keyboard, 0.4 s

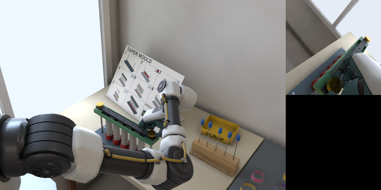R 46 780 867, 0 100 0, -93 0 37, 13, tips 17 27 106, 17 67 108, 6 43 74, -10 40 66, -21 39 59. Base. Camera 1729, 1 56 83, 100 -1 0

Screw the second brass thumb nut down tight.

> f1 e4 x13 thumb 1 14 -5 index 2 -12 -6 middle 0 0 -5 ring 0 0 -5 little 0 0 -4
